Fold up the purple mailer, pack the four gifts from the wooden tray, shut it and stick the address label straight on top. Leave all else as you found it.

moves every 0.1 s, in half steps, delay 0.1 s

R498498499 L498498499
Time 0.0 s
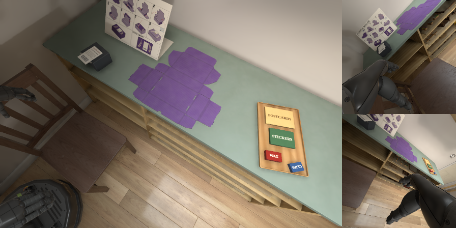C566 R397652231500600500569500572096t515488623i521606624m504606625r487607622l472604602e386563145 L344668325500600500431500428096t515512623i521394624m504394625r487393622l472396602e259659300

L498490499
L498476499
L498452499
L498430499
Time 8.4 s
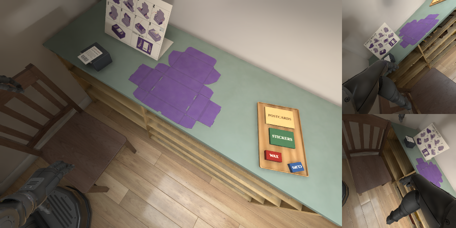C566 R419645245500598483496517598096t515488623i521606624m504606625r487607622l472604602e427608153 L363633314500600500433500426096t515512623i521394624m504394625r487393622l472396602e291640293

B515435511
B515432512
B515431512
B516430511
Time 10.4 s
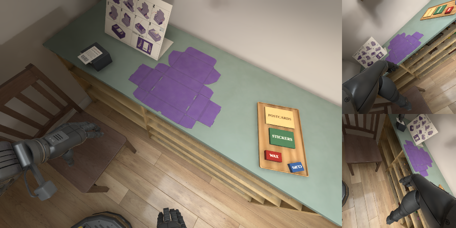C566 R502645214502598483485517597096t515488623i521606624m504606625r487607622l472604602e520608124 L438633275500600500442500418096t515512623i521394624m504394625r487393622l472396602e369640247

R504502501500500500500 B523494506
B530492507
B536490508
B541489510
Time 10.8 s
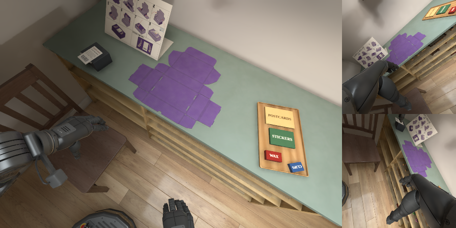C566 R507645221503599483483517597096t515488623i521606624m504606625r487607622l472604602e527608132 L443633281500600500443500418096t515512623i521394624m504394625r487393622l472396602e374640252

R500498500 B546488512
B552487513
B556486514
B559485515
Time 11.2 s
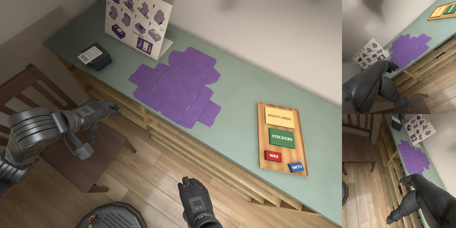C566 R519645237503599483480517597096t515488623i521606624m504606625r487607622l472604602e542608148 L453633295500600500446500416096t515512623i521394624m504394625r487393622l472396602e385640264

B563484516
B565483516
B566483516
B566483516
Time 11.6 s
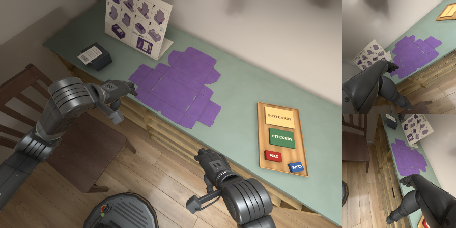C566 R535645260504599483476517596096t515488623i521606624m504606625r487607622l472604602e561608172 L466633315500600500450500413096t515512623i521394624m504394625r487393622l472396602e400640281

B567483517
B566483517
B564484516
B562484515
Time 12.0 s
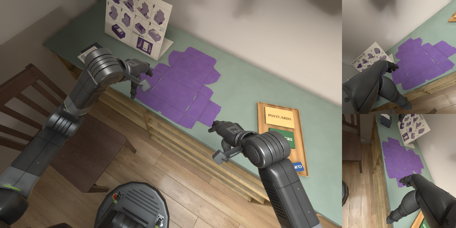C566 R550645285505598483471517594096t515488623i521606624m504606625r487607622l472604602e580608199 L479633338500600500454500411096t515512623i521394624m504394625r487393622l472396602e414640299

B560485515
B556486514
B552487513
B547487511
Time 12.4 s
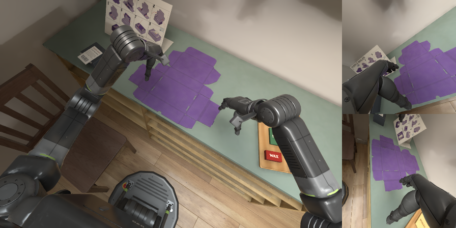C566 R563645309505598484467517593096t515488623i521606624m504606625r487607622l472604602e596608223 L489633358500600500458500409096t515512623i521394624m504394625r487393622l472396602e426640317

B542489510
B535491509
B530492508
B523494506
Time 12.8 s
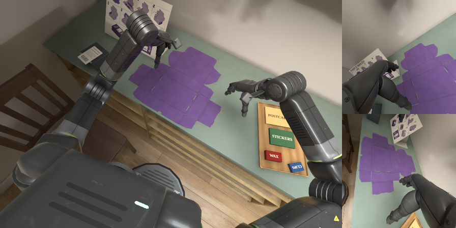C566 R572645326506598484465517592096t515488623i521606624m504606625r487607622l472604602e608608241 L497633373500600500461500408096t515512623i521394624m504394625r487393622l472396602e435640330

B516496504
B510497502
hold
hold
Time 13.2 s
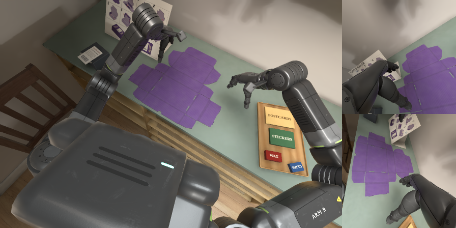C566 R575645333506598484463517591096t515488623i521606624m504606625r487607622l472604602e612608249 L499633379500600500462500408096t515512623i521394624m504394625r487393622l472396602e438640335

hold
hold
hold
hold
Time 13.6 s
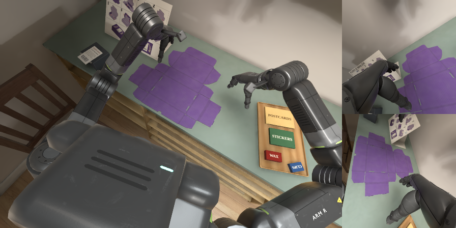C566 R575645333506599484464517592096t515488623i521606624m504606625r487607622l472604602e612608249 L499633379500600500462500408096t515512623i521394624m504394625r487393622l472396602e438640335

hold
hold
hold
R498504499e498518508 L498506499
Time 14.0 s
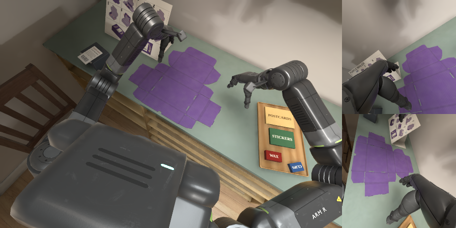C566 R575645333506598484464517591096t515488623i521606624m504606625r487607622l472604602e612608249 L499633379500600500462500408096t515512623i521394624m504394625r487393622l472396602e438640335

R498518499e499548510 L498520499e508526500
R498538499e500574515 L498538499e512546503
R500550500e500586515 L500550500e513558506
R500560500498500499500e500590515 L499558502498500501500e509564505
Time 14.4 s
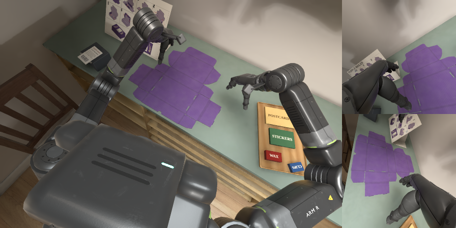C566 R575649333506598484463517591096t515488623i521606624m504606625r487607622l472604602e612616250 L499637379500600500462500408096t515512623i521394624m504394625r487393622l472396602e439645335

R498552499e501580513 L498552499e511560505
R496544499e503568513 L499544498500500500500e509554507
R498538499500500500500e503562511 L499540498e508552508
R498540499e503562511 L498538499e505548512
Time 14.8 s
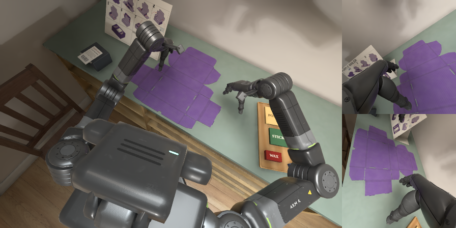C566 R575660333506598483464518591096t515488623i521606624m504606625r487607622l472604602e613632253 L500649379499600499462499408096t515512623i521394624m504394625r487393622l472396602e441657337

R499542498e503566511 L498540499e498544516
R499542498e504566514 L498540499e488540520
R499538498e504566514 L497540497e483536522
R496536499e504568516 L497536497e480532526
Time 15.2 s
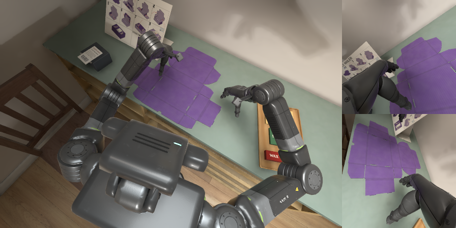C566 R575669333506598483464518591096t515488623i521606624m504606625r487607622l472604602e614645255 L500658379500600499462499408096t515512623i521394624m504394625r487393622l472396602e441666339

R497528497e503566519 L497528497e486526527
Re501552519 Le492516523
R499498498502500499500 L499498496502500499500
L497492495502500499500
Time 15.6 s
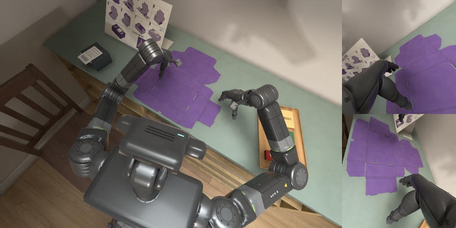C566 R575676333506598483464518591096t515488623i521606624m504606625r487607622l472604602e614658258 L499664379499600499462499408096t515512623i521394624m504394625r487393622l472396602e438672345

hold
R499502498
hold
hold
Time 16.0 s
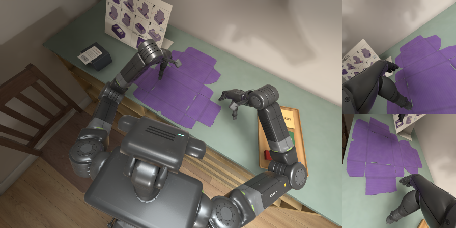C566 R575675333507599484464517592096t515488623i521606624m504606625r487607622l472604602e614658258 L499663379500600500462500408096t515512623i521394624m504394625r487393622l472396602e437671345

Rt514509502i501506498m500502500
Rt545536498i502518491m500514497r499507498l499501499
Rt559565481i504527484m500523494r498516493l497504498
Rt539585461i504530477m500534485r496530483l493511492
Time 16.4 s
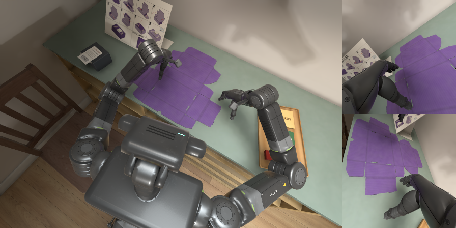C566 R575675333506599484464517592096t535500625i522612622m504611625r487609621l472604602e614658258 L499663379500600500462500408096t515512623i521394624m504394625r487393622l472396602e437672345

Rt499580454i503518484m501528484l490519483
Rt479551470m501520484r497519485l492513488
Rt482522488r499508492
Rt492504500i501497503m500498502l498500499
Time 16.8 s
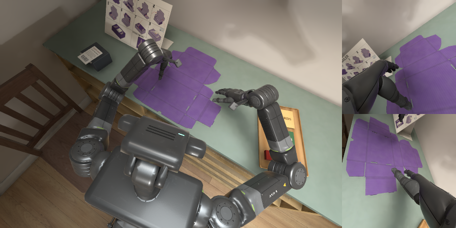C566 R575675333506599484464517592033t567596578i526640601m505648607r483640603l463620590e614658258 L499663379500600500462500408096t515512623i521394624m504394625r487393622l472396602e437672345

Rt494494509i502490509m500458523r501479514l500494505
Rt490487515i502478517m500406508r504425517l505459517
Rt482482515i502474517m501400460r507399480l514425498
Rt479486510m501440438r506426444l516429462
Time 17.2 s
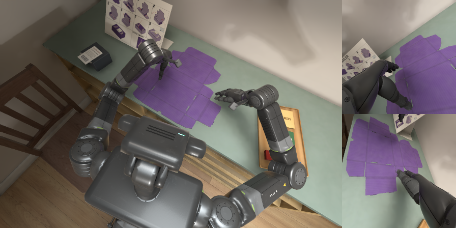C566 R575675333506599484464517592005t554595585i528629610m504600626r484611618l462606599e614658258 L499663379500600500462500408096t515512623i521394624m504394625r487393622l472396602e437672345

Rt485490503r503471449l504463453
Ri500497501l506494469
Rt498497501m500500496r500500494
Rt500498501r500501495l501500496
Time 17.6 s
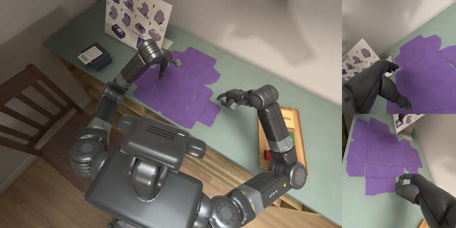C566 R575675333506599484464517592000t533580594i529610621m505540565r490536564l477537558e614658258 L499663379500600500462500408096t515512623i521394624m504394625r487393622l472396602e437672345

Lt500503499i500496498m500499499
Rt500499500 Lt499510495i500489494m500492496r500496498l500498499
Lt499517491i500483490m500488493r500492495l499493495
Lt501519487i500479485m500481487r500483489l499487490
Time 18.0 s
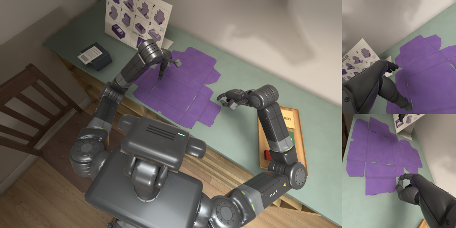C566 R575675333506599484464517592000t533578595i529610621m506540564r490537559l478537555e614658258 L499663379500600500462500408096t515516622i521392623m504391624r487392621l472395602e437672345

Lt502514488i500484487m500487489r500482486l499486488
Lt500508492i500491491m500491492r500487490l498486486
Li500496495m500494495r500492494
Lt499501498
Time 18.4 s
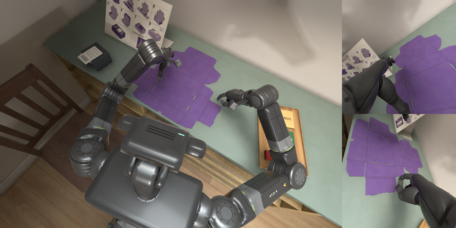C566 R575675333506599484464517592000t533578595i529610621m506540564r490537559l478537554e614658258 L499663379500600500462500408096t516535608i521372609m504374611r487373607l470379589e437672345

Ll500498498
L500498500500502500500r500500499
L503500503501506504500e495490505
L507504506502514509500e485480508
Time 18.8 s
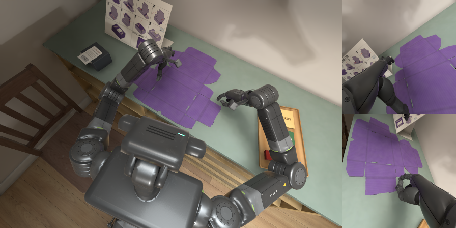C566 R575675333506599484464517592000t533578595i529610621m506540564r490537559l478537554e614658258 L500663379500600500461500408096t515536606i521370607m504369608r487369605l470376584e437672345

L510510509503520513500e476470510
L508516515501526517500e470462510
L503522519501528519500e463452513
L495530526499528518500e456448510
